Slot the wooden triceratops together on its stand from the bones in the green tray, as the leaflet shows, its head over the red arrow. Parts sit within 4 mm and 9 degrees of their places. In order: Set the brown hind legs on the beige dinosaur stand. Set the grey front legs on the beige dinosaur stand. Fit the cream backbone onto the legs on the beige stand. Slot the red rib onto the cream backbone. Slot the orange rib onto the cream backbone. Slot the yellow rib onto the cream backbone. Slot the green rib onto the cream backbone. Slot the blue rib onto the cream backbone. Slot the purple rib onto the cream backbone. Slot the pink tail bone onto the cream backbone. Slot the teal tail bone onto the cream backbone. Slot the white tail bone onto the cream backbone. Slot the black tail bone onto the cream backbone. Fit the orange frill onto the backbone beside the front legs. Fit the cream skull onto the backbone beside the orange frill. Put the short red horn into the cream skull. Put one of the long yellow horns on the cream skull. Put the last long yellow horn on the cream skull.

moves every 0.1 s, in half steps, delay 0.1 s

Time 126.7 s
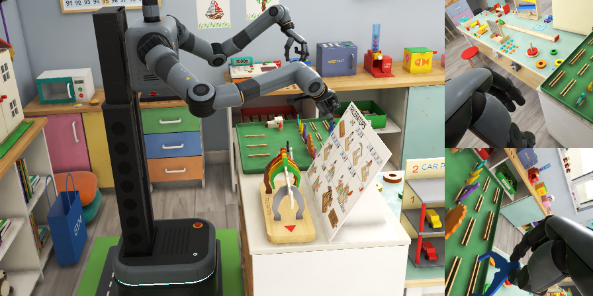C524 R589654665543590496531489594001t516534623i524558625m506544565r487542557e476621627 L573640807478595477408488537042t517483624i526424625m506424624r487460566e485636831

R447428463503518500500m500501499r500501500
R429454447503526500500
R421476438503530500500
R428488433501534498500
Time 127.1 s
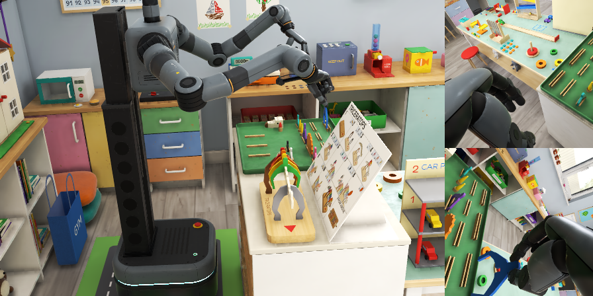C524 R577640656543590490545488588001t516534623i524558625m506545563r486543557e460615616 L573640807478595477408488537042t517483624i526424625m506424624r487460566e485636831

R439490430501536498500
R452490430503536500500
R461488429503536500500
R466488429501538498500
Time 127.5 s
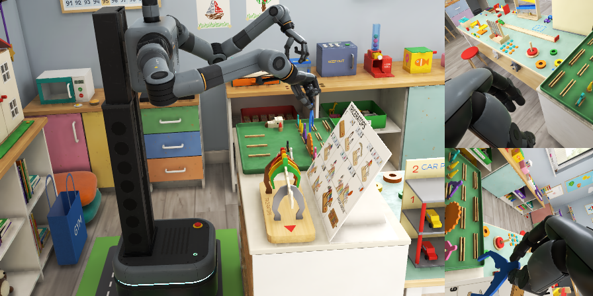C524 R565637640540590481567486573001t516534623i524558625m506545563r486543557e443606611 L573639807478595476408488537042t517483624i526424625m506424624r487460566e485636831

R470488430501538498500
R472490428501536498500
R470488427501536498500
R470488427501538498500
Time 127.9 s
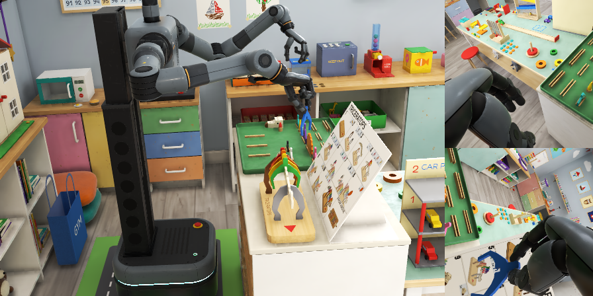C524 R558634625535589472584484552001t516534623i524558625m506545563r486543557e433605610 L573640807478595476408488537042t517483624i526424625m506424624r487460566e485636831

R470488427501538498500
R472490426501538498500
R472490426500538500500
R472490426500538500500
